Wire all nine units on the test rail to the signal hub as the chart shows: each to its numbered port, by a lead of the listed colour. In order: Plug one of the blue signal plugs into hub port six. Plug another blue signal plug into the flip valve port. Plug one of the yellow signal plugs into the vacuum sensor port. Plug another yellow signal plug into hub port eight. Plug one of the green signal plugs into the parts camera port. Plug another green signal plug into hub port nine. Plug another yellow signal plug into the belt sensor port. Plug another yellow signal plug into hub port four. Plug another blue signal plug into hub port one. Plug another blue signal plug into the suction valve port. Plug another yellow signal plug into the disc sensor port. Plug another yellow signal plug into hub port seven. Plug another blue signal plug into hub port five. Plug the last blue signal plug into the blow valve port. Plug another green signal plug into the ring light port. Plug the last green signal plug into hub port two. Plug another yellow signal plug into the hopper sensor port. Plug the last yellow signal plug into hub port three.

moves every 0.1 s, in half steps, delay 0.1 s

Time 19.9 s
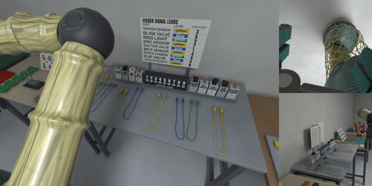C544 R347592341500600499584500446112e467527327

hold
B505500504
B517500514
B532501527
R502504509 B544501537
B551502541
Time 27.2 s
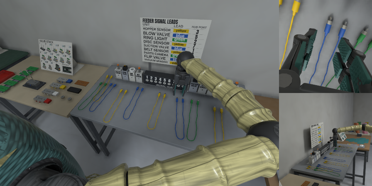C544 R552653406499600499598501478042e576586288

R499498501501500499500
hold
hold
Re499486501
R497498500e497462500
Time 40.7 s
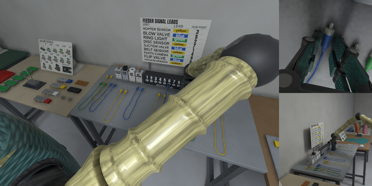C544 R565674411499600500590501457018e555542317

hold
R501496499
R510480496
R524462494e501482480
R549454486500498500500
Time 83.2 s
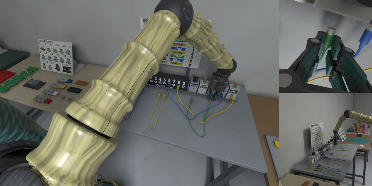C544 R606663402500600500594500465013e520530362

hold
hold
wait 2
R500498503
R500498508
R499498511
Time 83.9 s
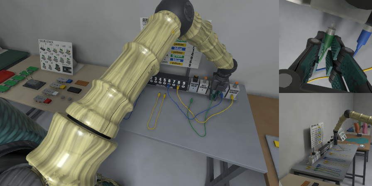C544 R607662402500600500593500464013e520531362

R499500511
R501500510
R504500510
R504498510
R504498510
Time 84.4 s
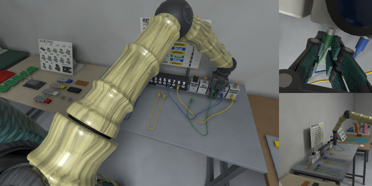C544 R607663405500600500593500464013e520533362

R505498514
R506498516
R508500515
R509500513
R505500506
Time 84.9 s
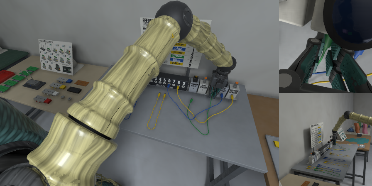C544 R608662407499600500594500465014e521535363

R504500499
R503500497
hold
hold
R500500500500500500500
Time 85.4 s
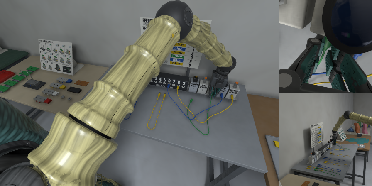C544 R608662407500600500594500465013e521534363

hold
hold
hold
R500498500500500500500
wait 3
R500500500500500500514
R500500500500500500509
hold
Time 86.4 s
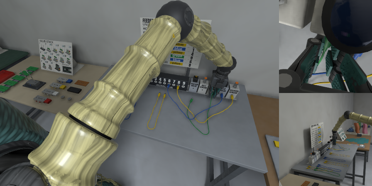C544 R608662407499600500594501466013e521534362

hold
R497496500
R492474491499502499500
R485448484499504499519
R454446482500510500500
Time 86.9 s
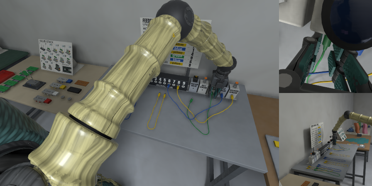C544 R607661406500600500594500465023e520532362

R417464485500518500500
R396482491500522500500e419442521
R391494495499522501500
R405500496499518501500
R427500496499514501500
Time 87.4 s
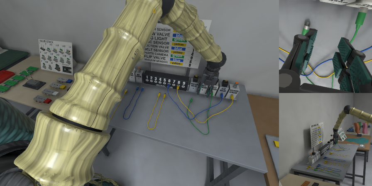C544 R587652403500600501587500451042e504516365

R458500495499510501500
R485502498
hold
hold
hold
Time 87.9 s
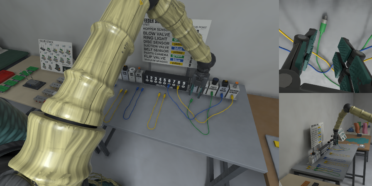C544 R577653402500600500583500444042e497512366

hold
R499498501
R497498503
hold
hold
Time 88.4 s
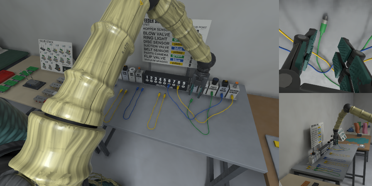C544 R577653403500600500583500444042e497512366

hold
R493530504500500500486
R487562509e505542520
R490580509
R494578505
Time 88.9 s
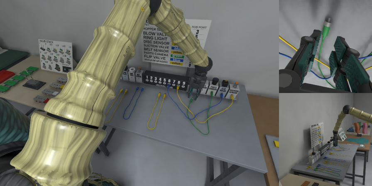C544 R575661404500600500583500445028e498516368

R499562499
R499540499
R497518500
R499504501
hold
